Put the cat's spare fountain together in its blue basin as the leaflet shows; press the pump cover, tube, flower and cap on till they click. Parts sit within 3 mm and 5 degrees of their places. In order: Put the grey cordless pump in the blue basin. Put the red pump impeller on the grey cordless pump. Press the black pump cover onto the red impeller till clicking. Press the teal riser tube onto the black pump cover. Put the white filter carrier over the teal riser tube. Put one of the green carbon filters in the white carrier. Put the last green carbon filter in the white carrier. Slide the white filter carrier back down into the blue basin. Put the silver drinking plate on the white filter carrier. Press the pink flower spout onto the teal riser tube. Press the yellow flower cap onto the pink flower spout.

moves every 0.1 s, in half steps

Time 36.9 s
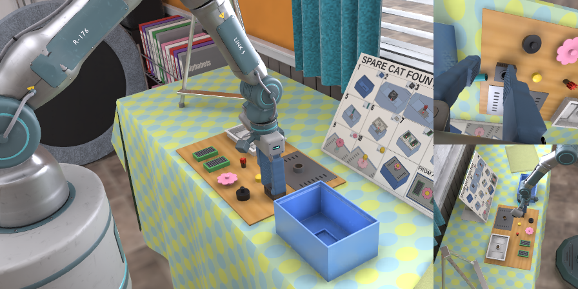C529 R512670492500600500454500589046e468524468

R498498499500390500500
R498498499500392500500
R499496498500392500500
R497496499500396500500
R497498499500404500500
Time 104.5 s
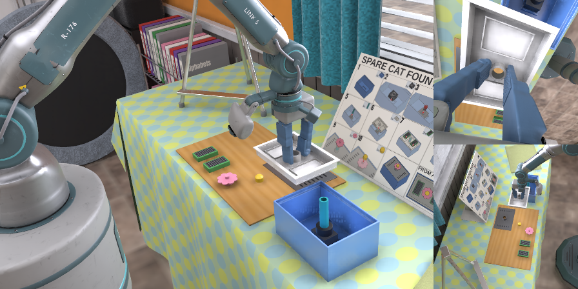C529 R526649481499600500412499453028e466514456

R525470398
R524474395
R524478395
R522484399
R519500413
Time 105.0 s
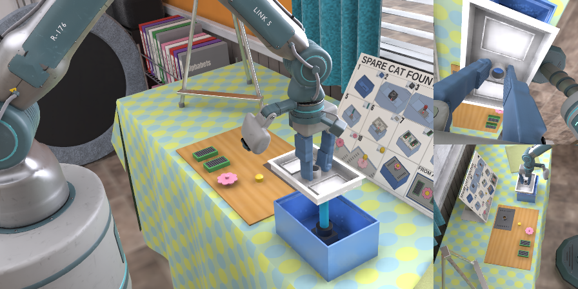C529 R533643453499600500412499453028e467511441

R513514432
R507522461
R502520483
R499510497
hold
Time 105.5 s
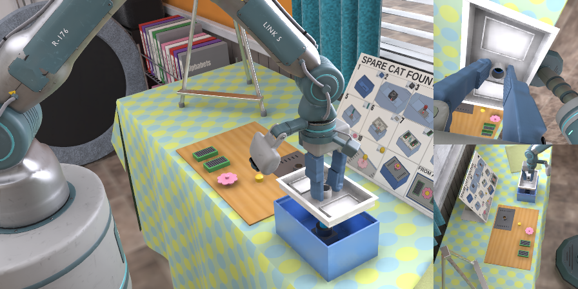C529 R535648443499600500412499453028e471514436

hold
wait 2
R496498503
R495498504
hold
hold
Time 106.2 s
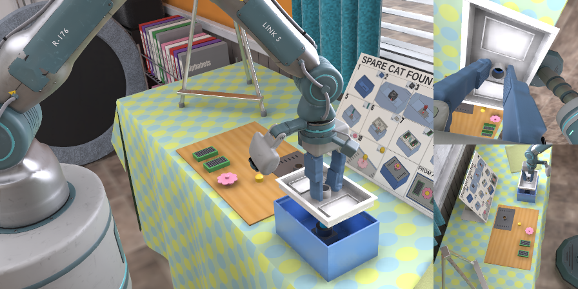C529 R535648444499600500412499453028e471514437

hold
hold
R497500501500498500500
R497502501
R497504501
R497502501
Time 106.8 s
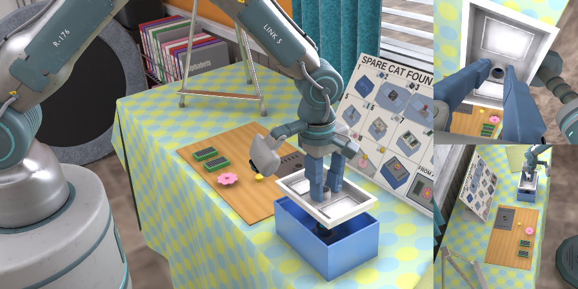C529 R535649444499600500412499452028e471514437

R497502501
R497504501
R497506501
R497508501
R497508501
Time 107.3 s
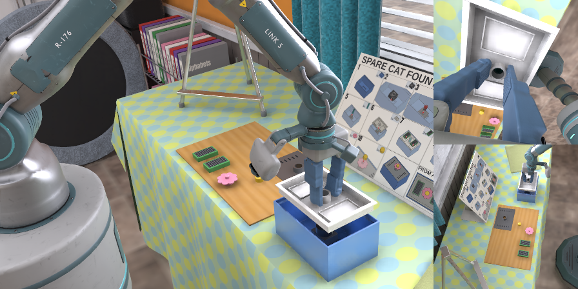C529 R535652444499600500412499452028e472515437

R497508501
R497508501
R497508501
R498508499
R498508499
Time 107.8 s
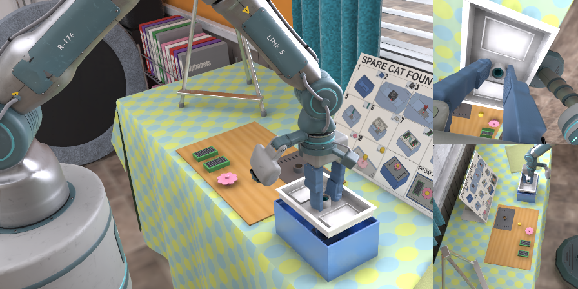C529 R535655444499600500412499452028e474517437

R497508501
R497508501
R497508501
R497508501
R497508501
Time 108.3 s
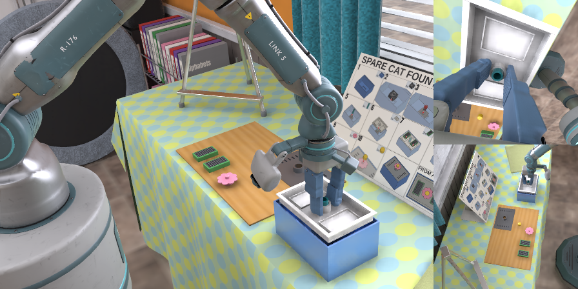C529 R535658444499600500412499452028e475519437

R497508501
R497508501
R497508501
R497508501
R497508501
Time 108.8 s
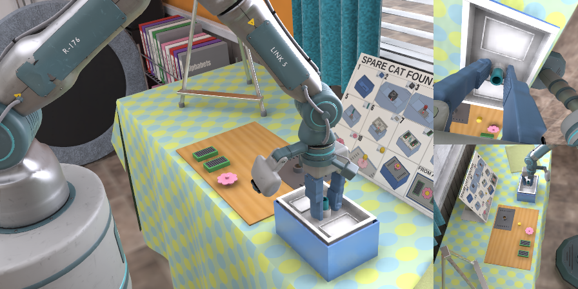C529 R535661444499600500412499452028e476521437

R497508501
R497508501
R497508501
R496506500
R496504500
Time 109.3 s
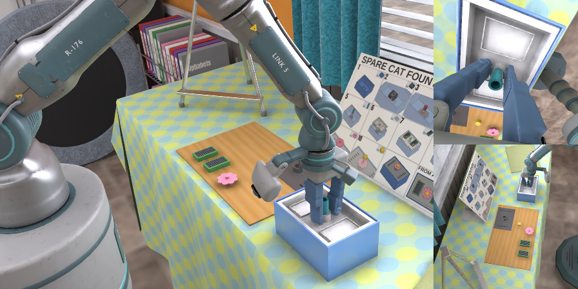C529 R535664444499600500412499452028e478523437

hold
R498500499
hold
hold
R497498501501500498510
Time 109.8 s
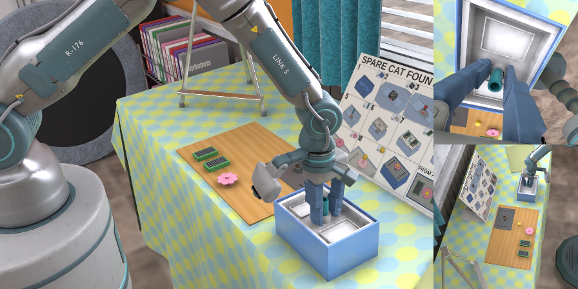C529 R535664444499600500412499452028e478524437

hold
hold
R499496502
hold
R496494500
R494490499
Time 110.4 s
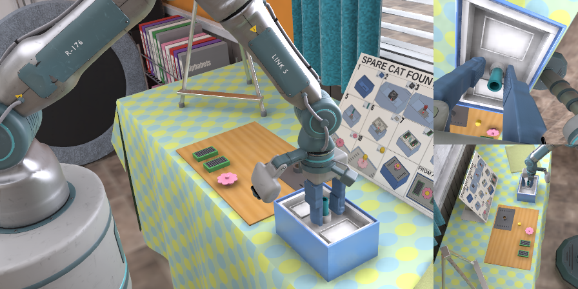C529 R534664444499600500412499452038e478523437

R493478501
R492462507
R478458529499500502500
R458464552
R445474573499500502500
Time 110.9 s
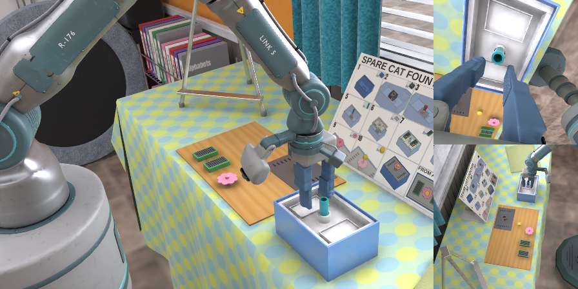C529 R529656451499600500412499452038e473517440

R435482583498500504500
R430490588497500505500
R430496590
R430500590498500504500
R432502588500500504540
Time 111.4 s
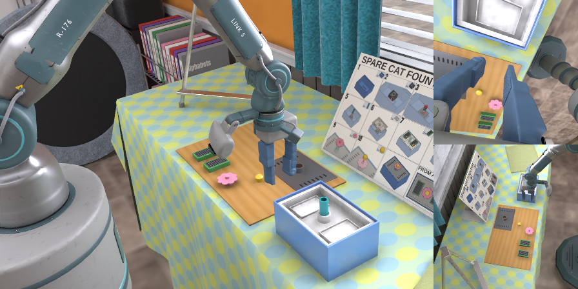C529 R511655474496600497412495452038e464512455

R432506589499500506540
R432508589500500504540
R431512588500500504530
R431512589500502504500
R432514587497500505500
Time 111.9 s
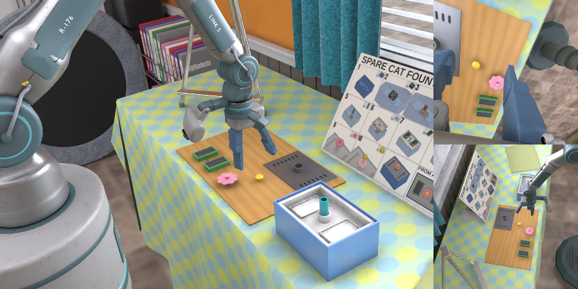C529 R494658498493600495412491453082e457513470

R433516588
R434522586500500504500
R434524586500500504500
R436528585500500504500
R437530583500500504500
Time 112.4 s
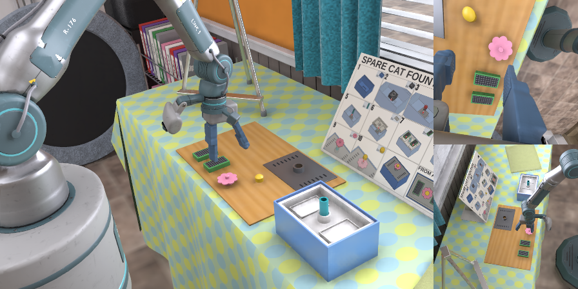C529 R477665521489599493413487453082e450519487

R443536571
R456538559501500503500
R472534538
R485526518
R494514504
